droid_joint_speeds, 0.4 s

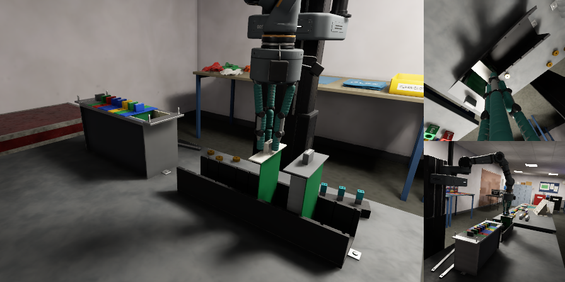R joints 2 -37 64 89 -8 30 27, 549 232 191, 0 0 -100, 0 -100 0, 20. Torso joints 971. Base. Camera 1069 476 408, -74 -57 -36, -62 79 2

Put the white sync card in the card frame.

[0.00, 0.00, -0.44, 0.15, -0.09, 0.33, -0.09, 1.00, 0.000, 0.000, 0.000, 0.000]
